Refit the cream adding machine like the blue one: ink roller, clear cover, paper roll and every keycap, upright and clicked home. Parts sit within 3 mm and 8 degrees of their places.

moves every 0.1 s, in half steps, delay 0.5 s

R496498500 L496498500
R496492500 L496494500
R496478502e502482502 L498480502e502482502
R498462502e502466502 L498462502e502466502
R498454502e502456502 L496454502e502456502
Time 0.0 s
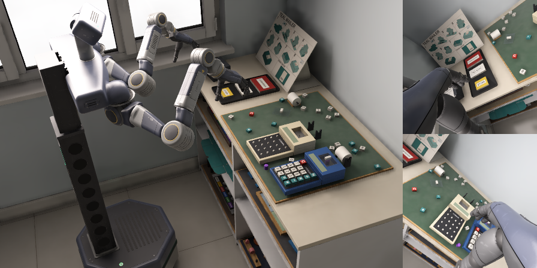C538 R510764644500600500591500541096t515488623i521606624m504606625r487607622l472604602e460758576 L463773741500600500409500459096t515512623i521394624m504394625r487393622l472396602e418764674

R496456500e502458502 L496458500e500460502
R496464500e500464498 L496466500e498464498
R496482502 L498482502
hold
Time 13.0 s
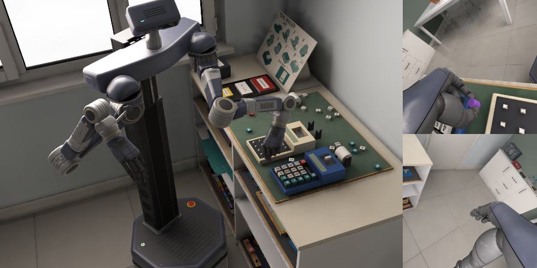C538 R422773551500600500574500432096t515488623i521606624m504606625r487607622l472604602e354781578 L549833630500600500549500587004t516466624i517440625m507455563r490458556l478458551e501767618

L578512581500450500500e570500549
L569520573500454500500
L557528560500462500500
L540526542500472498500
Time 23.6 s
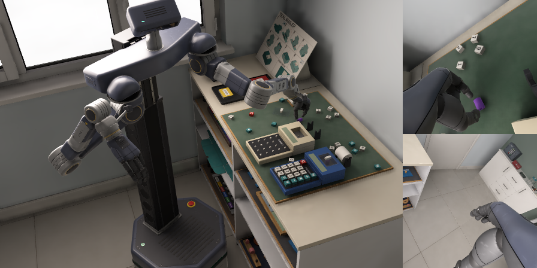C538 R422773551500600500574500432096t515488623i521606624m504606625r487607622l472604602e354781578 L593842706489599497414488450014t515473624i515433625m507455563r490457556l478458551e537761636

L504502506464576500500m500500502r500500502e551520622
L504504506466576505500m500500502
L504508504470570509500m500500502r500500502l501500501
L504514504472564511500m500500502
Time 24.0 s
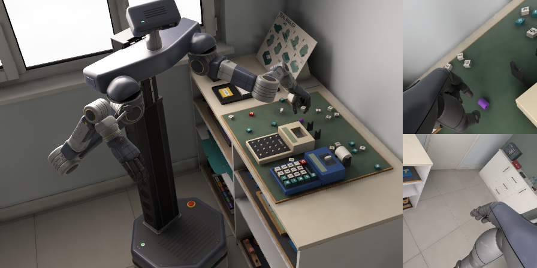C538 R422773551500600500574500432096t515488623i521606624m504606625r487607622l472604602e354781578 L593836706492598484401491494015t515474624i515432625m506457570r490459563l478460556e545761646

L502520502478554511500m500499502
L502526502482544511500l500501501
L502528498486536511500
L500520498492524506500
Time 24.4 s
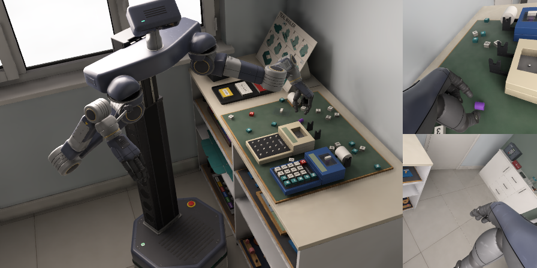C538 R422773551500600500574500432096t515488623i521606624m504606625r487607622l472604602e354781578 L595836707477592468413496550015t515474624i515432625m506457572r490459565l478460558e556766671

L502510498496512502500
hold
hold
hold
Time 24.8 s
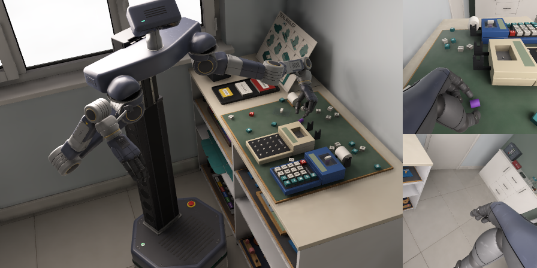C538 R422773551500600500574500432096t515488623i521606624m504606625r487607622l472604602e354781578 L595840707458585467436499577015t515474624i515432625m507457574r490459566l479460559e556772693

hold
L498498500
L498498498
hold
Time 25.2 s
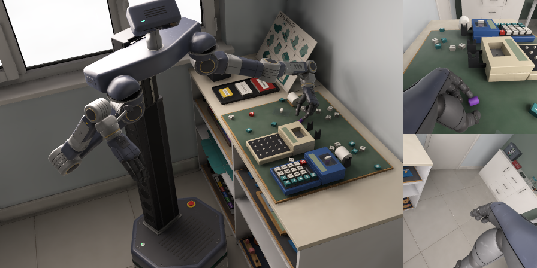C538 R422773551500600500574500432096t515488623i521606624m504606625r487607622l472604602e354781578 L595843707451582469446500584015t515474624i515432625m507456574r490459566l478461560e554775703

hold
hold
L500500494
L502502490500498500500
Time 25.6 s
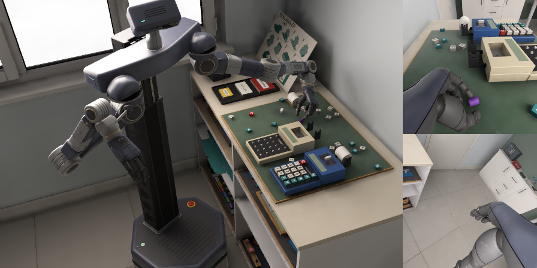C538 R422773551500600500574500432096t515488623i521606624m504606625r487607622l472604602e354781578 L595843707452582469446500584015t515474624i515432625m507456574r490459566l478461560e554775702

L502508490
L502514492500498500500
L500514496
L498510500
L498506502
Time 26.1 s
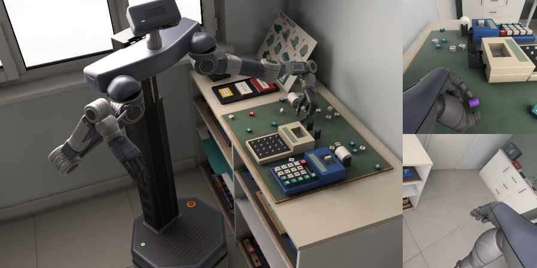C538 R422773551500600500574500432096t515488623i521606624m504606625r487607622l472604602e354781578 L595843706452582469446500584015t515474624i515432625m507456574r490459566l478461560e554775701

hold
hold
Lt500497500i500504500
Lt500496500
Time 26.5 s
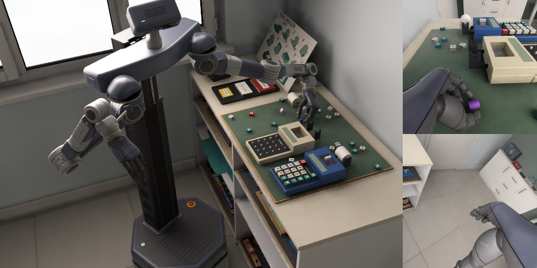C538 R422773551500600500574500432096t515488623i521606624m504606625r487607622l472604602e354781578 L596846704452582468445500583015t515474624i515432625m507456574r490459566l478461560e554776701

Li500505500
Lt500496500i500505500
Lt500497500i500505500
Lt500497500i500505500
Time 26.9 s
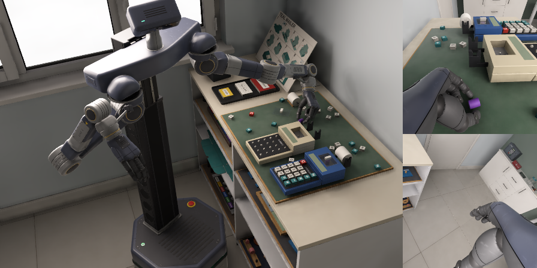C538 R422773551500600500574500432096t515488623i521606624m504606625r487607622l472604602e354781578 L596846704452582468445500583015t515474624i515432625m507456574r490459566l478461560e554777702

Lt500497500i501505500
Lt500498499i500503499
Lt500493498i501507497m500500498r500500498l501500499
Lt501487496i502512495m500500497r500500497l501500497
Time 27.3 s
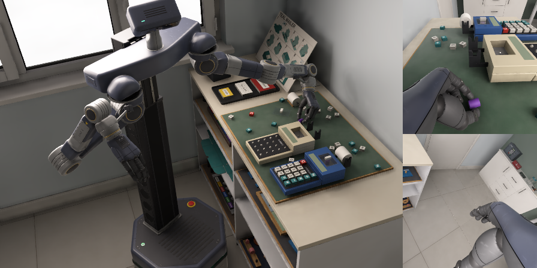C538 R422773551500600500574500432096t515488623i521606624m504606625r487607622l472604602e354781578 L596846704452582468445500583008t515470624i515438625m507456574r490459566l478461560e554777702

Lt501488496i502511496m500500497
Lt501490498i501507498m500500497r500500497l501500497
Lt501491498m500500497r500500497l501499497
Li501508498m500500497
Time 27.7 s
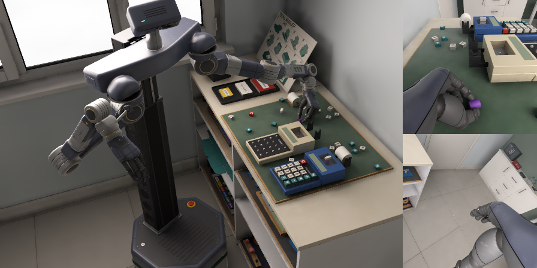C538 R422773551500600500574500432096t515488623i521606624m504606625r487607622l472604602e354781578 L596846704452582468445500583006t515469624i516441626m507456574r490459566l478461560e554777702

Lm500500497r500500497l500500498
Lm500500497l500500498
L498498500
L498494500m500500497r500499497l500499498
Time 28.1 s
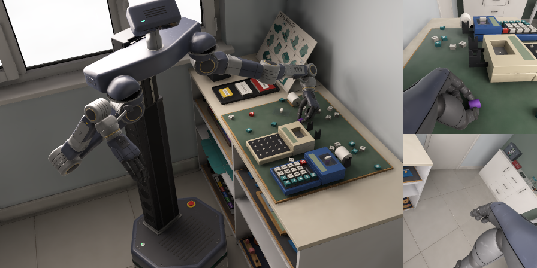C538 R422773551500600500574500432096t515488623i521606624m504606625r487607622l472604602e354781578 L596846704452582468445500583004t515468624i516441625m507456571r490459563l479461557e554777702

L500490500
L498486500502500496500
L496482500506500492500m500499498r499499499l500499499e514480461
L496480496511504481500
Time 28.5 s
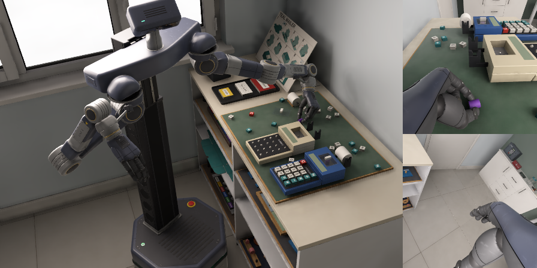C538 R422773551500600500574500432096t515488623i521606624m504606625r487607622l472604602e354781578 L596846704452582468445500583005t515468624i516441625m507456567r490460559l479460553e554777702

L492482496519508471500t502490497i502510496
L490484496526510459500t502489497i502511496r500499499l500499500
L488488497528512453500t502487496i502512495
L486492499528514449500r500499499e482498405
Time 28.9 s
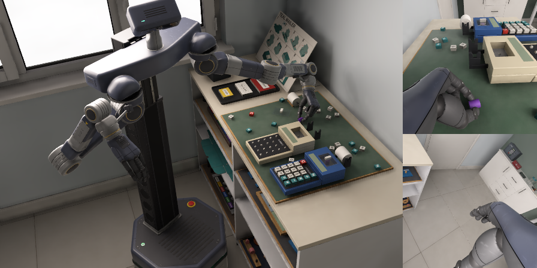C538 R422773551500600500574500432096t515488623i521606624m504606625r487607622l472604602e354781578 L596845704454583469445500583005t515468624i516441625m507456564r490459557l479460552e554776700

L484496501528512447500i502512496e474504411
L486500501528512447500e471510423
L486502501526512447500e467516433
L486504501524512445500e466524445
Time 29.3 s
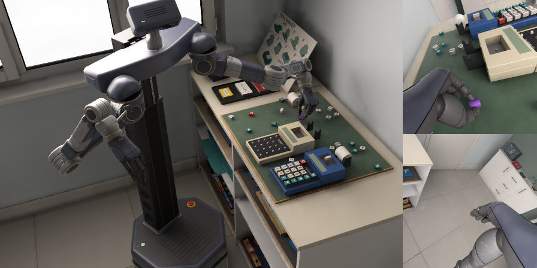C538 R423773551500600500574500432096t515488623i521606624m504606625r487607622l472604602e354781578 L595842704475596485450501586005t516468624i516441625m507455563r490458556l478458551e556771682

L486506501524512445500
L486510501522512445500e448560464
L486510503520514445500e433586475
L488512503516512451500e429588487
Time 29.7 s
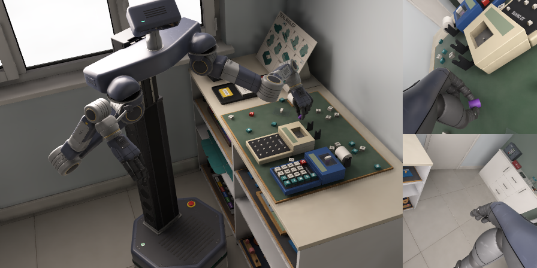C538 R422773551500600500574500432096t515488623i521606624m504606625r487607622l472604602e354781578 L594841704509599504457501590005t516468624i516441625m507455563r490457556l478458551e551772662

L492512502512508459500e436574495
L496510502507506472500e454552500
L498508504503502486500e472532503
L500508502e482520503
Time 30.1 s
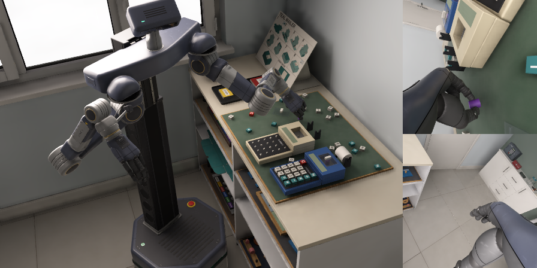C538 R422773551500600500574500432096t515488623i521606624m504606625r487607622l472604602e354781578 L593842704554582519467500594005t516468624i516441625m507455563r490457556l478458551e542780652

L500508500500500498500e484516505
L500506500e484514505
L500504502e486512505
Le492508502
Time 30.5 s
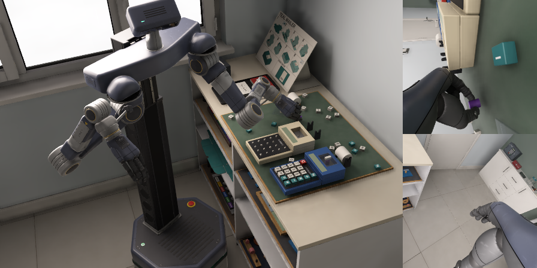C538 R422773551500600500574500432096t515488623i521606624m504606625r487607622l472604602e354781578 L592844705574564521473500596005t516468624i516441625m507455563r490457556l478458551e529796650

hold
hold
hold
L498502500t501494498i501506498e494506502
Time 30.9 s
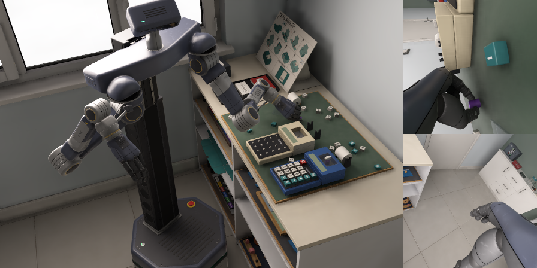C538 R422773551500600500574500432096t515488623i521606624m504606625r487607622l472604602e354781578 L592845705575563521473500596005t516468624i516441625m507455563r490457556l478458551e525800651

Lt500501500i500501500e488512505
Lt500501500i500498500
L500498502498500502500t500502500i500497500
L502492502496500508500t500503500i499496500
L502488502495500516500t500507500i499492500m500500502r500501502l500501501
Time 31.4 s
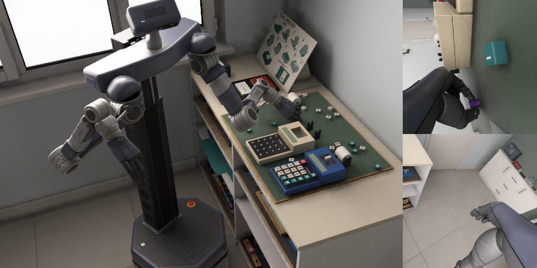C538 R422773551500600500574500432096t515488623i521606624m504606625r487607622l472604602e354781578 L592845705575563522472500596005t516468624i516441625m507455563r490457556l478458551e524801651

L504486504489498534500t500505500m500499504r500503503l501502505
L506484504484498553500m500501504r500502506l500501503e553474528
L508484506481498563500m499502508r500501504l501502506e568464539
L510486506481496567500m499502507e570458549
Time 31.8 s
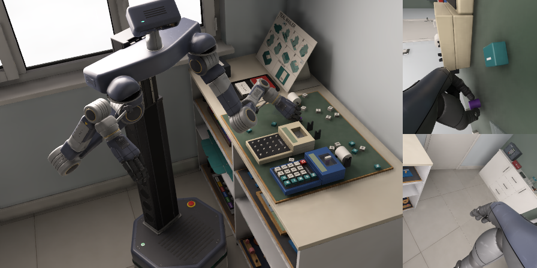C538 R422773551500600500574500432096t515488623i521606624m504606625r487607622l472604602e354781578 L592845705575563521473500596008t515470624i516439625m507455563r490457556l478458551e523803652

L510490508481496565500m500502504r500500502e564458555
L510494508483498559500m500500502r500500502l500500502e557460560
L506498506486498543500m500499502r500500502
L502498502491498524500m500499502r500500502
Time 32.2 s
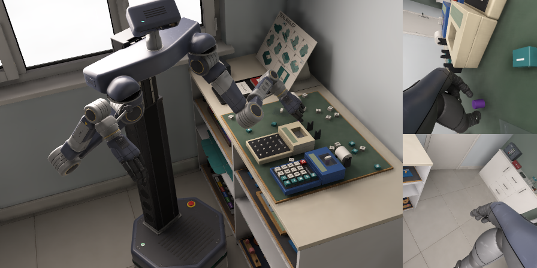C538 R422773551500600500574500432096t515488623i521606624m504606625r487607622l472604602e354781578 L593843704551585515472501596017t515475624i515431625m507455567r490460560l478460555e529800655

L500498500496500510500r500500502
L498498500500500504500r500500502
hold
hold
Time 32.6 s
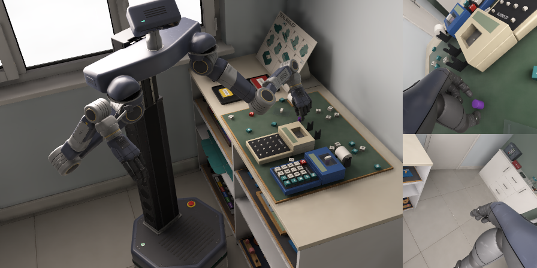C538 R422773551500600500574500432096t515488623i521606624m504606625r487607622l472604602e354781578 L593842705508600502470500595017t515476624i515431625m506457573r490460563l478461559e543791667

hold
hold
hold
L498500502
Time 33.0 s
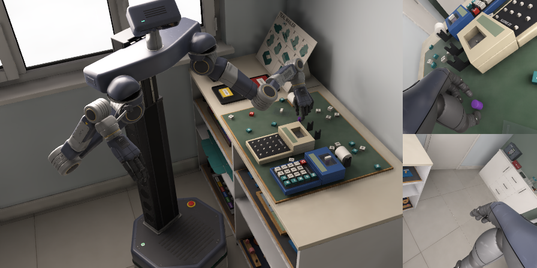C538 R422773551500600500574500432096t515488623i521606624m504606625r487607622l472604602e354781578 L593842705499600500469500595017t515476624i515431625m506457574r490460566l478461559e546789671

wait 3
L498508500t500496500i500505500
L498514500
L498514500t500496500i500505500
L500508500t500497500i500505500
L500504500t500497500i500505500
Lt499497500i500505500
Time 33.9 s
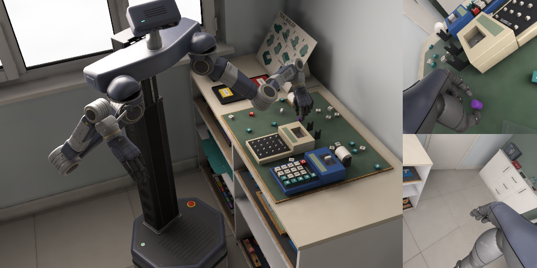C538 R422773551500600500574500432096t515488623i521606624m504606625r487607622l472604602e354781578 L593842705500600500469500595017t515476624i515431625m506457574r490460566l478461559e546789671

Lt500497500i501506500
Lt500499500i501504500
Lt501495499i501506498m500500499r500500499
L498498502t501488496i502512495m500500497r500500497l501500497
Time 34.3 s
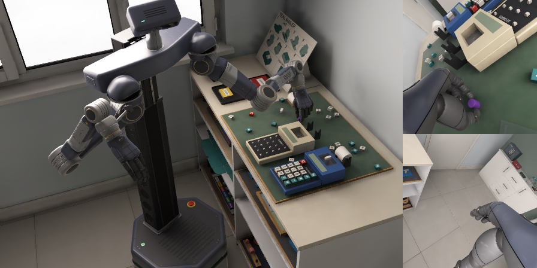C538 R422773551500600500574500432096t515488623i521606624m504606625r487607622l472604602e354781578 L593845705500600500469500595010t515471624i515436626m506457574r490460566l478461559e546790671

L498492502t502483494i503516493
L498480498i502515494m500500497r500500497
L497458488t501483495i502516494m500500497r500500497l501499498
L493440476m500500497l501499498
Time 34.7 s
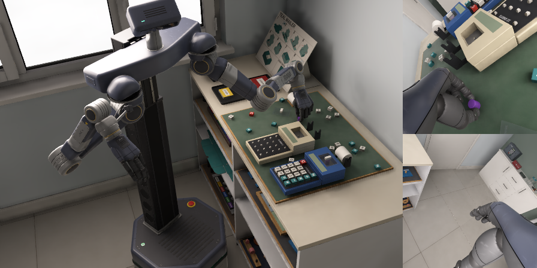C538 R422773551500600500574500432096t515488623i521606624m504606625r487607622l472604602e354781578 L593845705500600500469500595006t515470624i516441626m506457574r490460566l478461559e545790671

L490434454m500500497r500500497l500500498e496478452
L487438432t502484495m500500497r500500497l500500498e487478436
L484454419e475486429
L480474413m500500497r500499497l500499498e463494428
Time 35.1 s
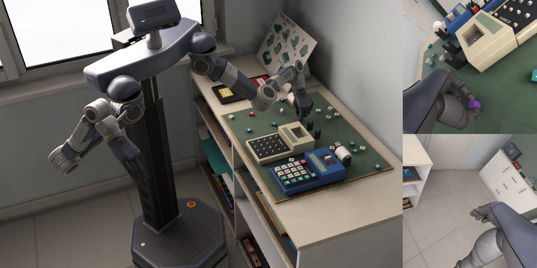C538 R422773551500600500574500432096t515488623i521606624m504606625r487607622l472604602e354781578 L593844705500600500469500595004t515468624i517442625m506456572r490460563l479461557e546789671

L480490411e455498432
L482502413m500500497l500499498e451502438
L485512427e454504450
L487516442m500499498r500499499l500499499
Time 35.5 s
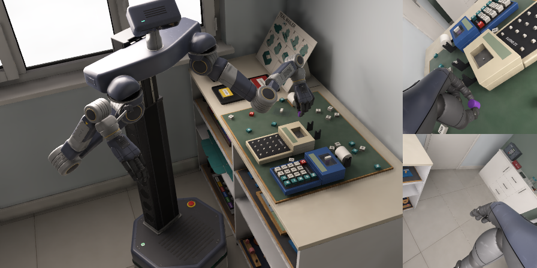C538 R422773551500600500574500432096t515488623i521606624m504606625r487607622l472604602e354781578 L591830695500600500469500595004t515468624i516442625m507456568r490460560l479460554e544785661

L492514464
L497510484
L500504496r499498499
hold
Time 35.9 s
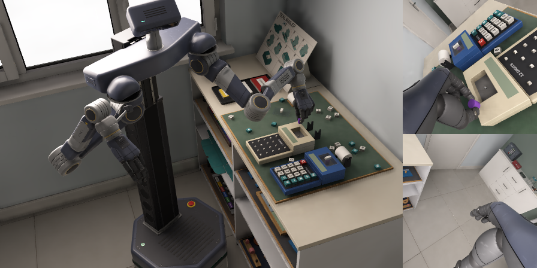C538 R422773551500600500574500432096t515488623i521606624m504606625r487607622l472604602e354781578 L588827676500600500469500595004t515468624i516442625m507456565r490459557l478459552e535785646

hold
hold
hold
hold
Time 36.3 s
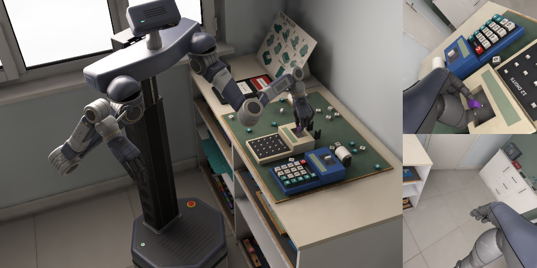C538 R422773551500600500574500432096t515488623i521606624m504606625r487607622l472604602e354781578 L586830667500600500469500595004t515468624i516442625m507455563r490458556l478458551e529786641

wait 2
L498506500
L496512500
L496516500
L496514500
L498510500
L500508500
L500508502
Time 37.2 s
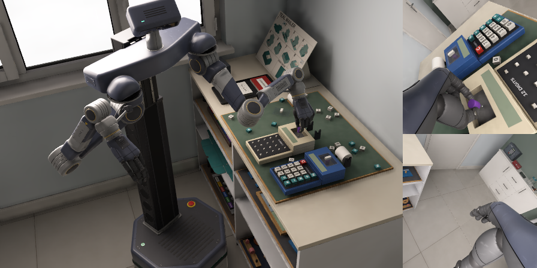C538 R422773551500600500574500432096t515488623i521606624m504606625r487607622l472604602e354781578 L586831666500600500469500595004t515468624i516442625m507455563r490457555l478458551e529786641

L498508502
L498508502
L498506502
L500504502
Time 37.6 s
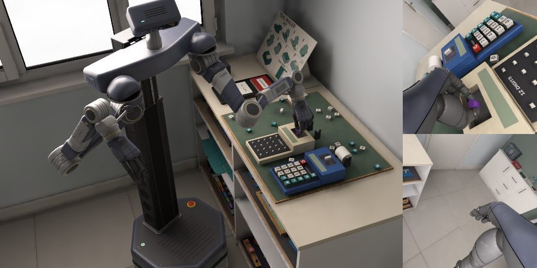C538 R422773551500600500574500432096t515488623i521606624m504606625r487607622l472604602e354781578 L585834666500600500469500595004t515468624i516442625m507455563r490457555l478458551e528788641

hold
hold
hold
L498506506t504473489i505527487m500500501r500500501l501500501
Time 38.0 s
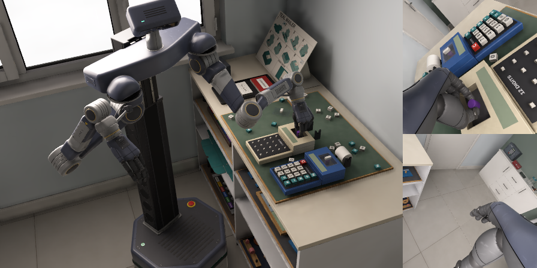C538 R422773551500600500574500432096t515488623i521606624m504606625r487607622l472604602e354781578 L585836666500600500469500595004t515468624i516442625m507455563r490457555l478458551e527788641

L498512508t506459478i509539475
L496516508t507457475i510542472
L496522508i510543471
L498524510t507459477m500500499r500500499l500500499e500504502
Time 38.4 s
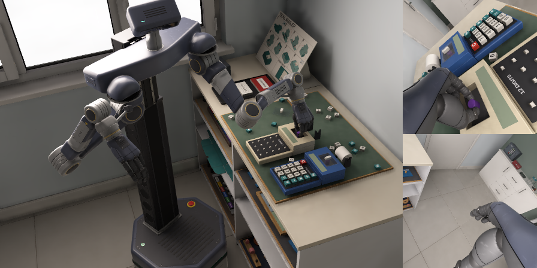C538 R422773551500600500574500432096t515488623i521606624m504606625r487607622l472604602e354781578 L585836666500600500469500595004t515468624i516442625m507455563r490457555l478458551e527789641

L498526508t506460476
L498528508t506461477
L498524506
L500516506
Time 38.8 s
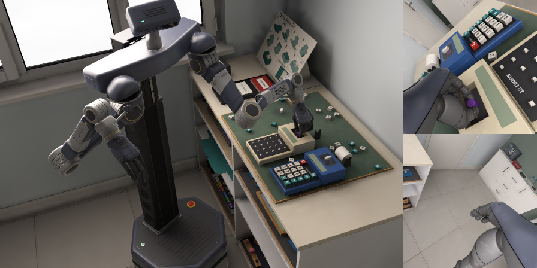C538 R422773551500600500574500432096t515488623i521606624m504606625r487607622l472604602e354781578 L585837666500600500469500595002t515465623i516441625m507455564r490457557l479458552e527789642

L500506504502500502500
L500500502
L500494502
hold
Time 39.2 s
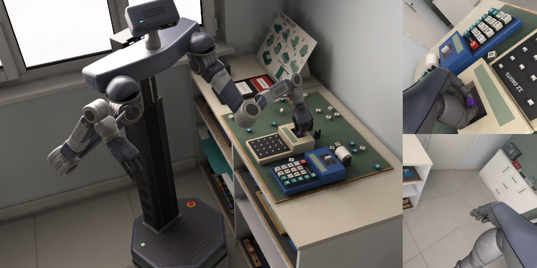C538 R422773551500600500574500432096t515488623i521606624m504606625r487607622l472604602e354781578 L585838667501600499469501595001t515463622i515439625m507455563r490457556l478458551e527789642

L500494502
hold
hold
L500492502t504469485i507537481
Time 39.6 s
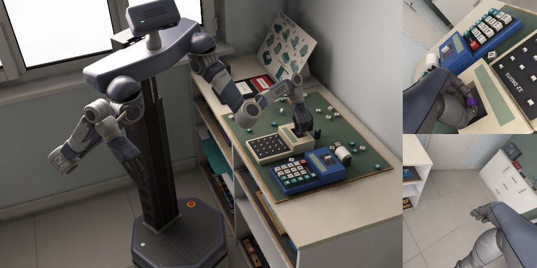C538 R422773551500600500574500432096t515488623i521606624m504606625r487607622l472604602e354781578 L585837667500600500469501595001t515463622i515439625m507455563r490457556l478458551e527789642

Lt501489496i502514496
L500488502t500501500i500499500
L498486502t500501499i499497500
L498484502t500501499i500496499
L498486502t500501499
L498484502i500498500
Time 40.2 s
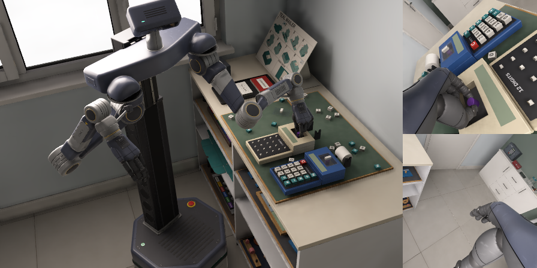C538 R422773551500600500574500432096t515488623i521606624m504606625r487607622l472604602e354781578 L585837667500600500469500595001t515463622i515439625m507455563r490457556l478458551e527789641

L498482502t500503501m500501505r500502504l500502504
L500484502t500503502m500501506r500501504l500501503
L500488502t500503502m500501508r500502507l501502506
Li500501500m499500504
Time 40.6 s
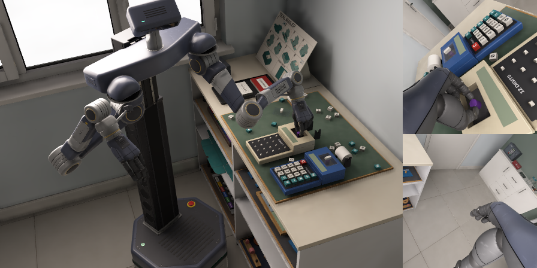C538 R422773551500600500574500432096t515488623i521606624m504606625r487607622l472604602e354781578 L585834667500600500469500595006t515467623i515437625m507455563r490457556l478458551e528788641

Lm499499504r500500504l500500503
Lm500500502r500500502l500500502
Lm500500502r500500502l500500502
Lm500500502
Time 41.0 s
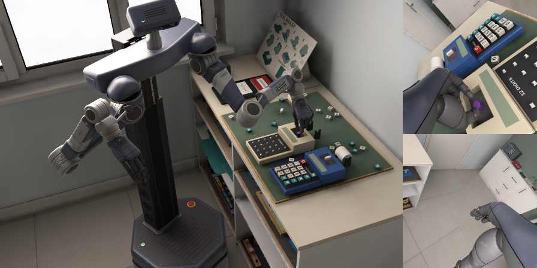C538 R422773551500600500574500432096t515488623i521606624m504606625r487607622l472604602e354781578 L585831667500600500469500595009t515469623i515434625m507456565r490458558l478459553e528787641

Lt500505501i499494501
Lt500517502i499481502
Lt500531501i499468500r500500501
Lt500535498i500467497
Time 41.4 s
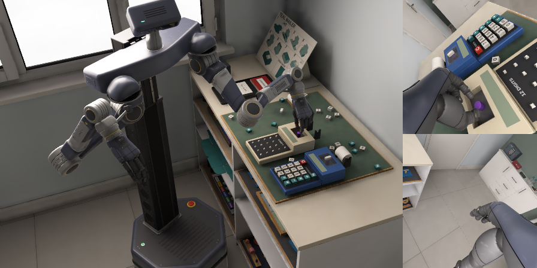C538 R422773551500600500574500432096t515488623i521606624m504606625r487607622l472604602e354781578 L585830667500600500469500595010t515471624i515435625m506456572r490459564l478460558e528787641

Lt501526496i501478496
hold
Lm500500501
Li500499500
hold
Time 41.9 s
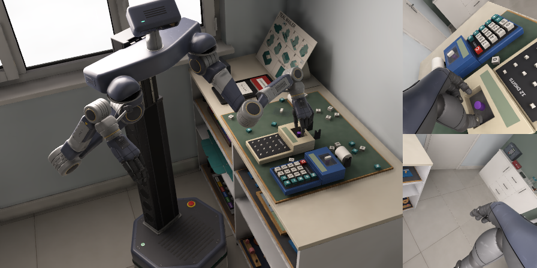C538 R422773551500600500574500432096t515488623i521606624m504606625r487607622l472604602e354781578 L585830667500600500469500595035t515486626i514417627m506456574r490459565l478461559e528787641

hold
hold
L498498506500498500500t500487502i500505502
L497498512500496500500t500483500i500511501e504494500
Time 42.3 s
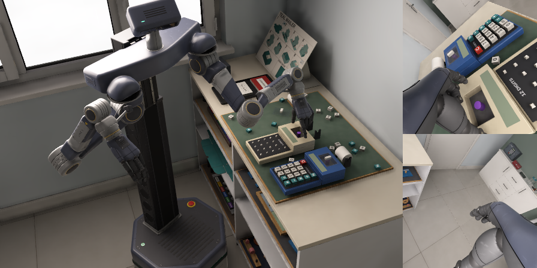C538 R422773551500600500574500432096t515488623i521606624m504606625r487607622l472604602e354781578 L585830667500600500469500595071t515511623i515395624m506456574r490459566l478460559e528787641

L495500522500492500500t500483496i500511501e506494502
L493500532500488500500t500487489i500513496
L492500544500482500500t500488484i500512489
L490500554500478500500t501489487i501514483
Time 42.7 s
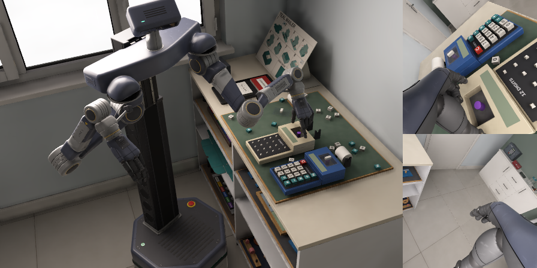C538 R422773551500600500574500432096t515488623i521606624m504606625r487607622l472604602e354781578 L585830667500600500469500595072t516512623i515395624m506456575r490459566l478460559e528787641

L487500567500474500500t501487492i501511486
L485500575500472500500t501490497i501510493
L485500579500470500500t500495499i501510498e527498527
L485500581500468500500t500499500i501505500e529494529
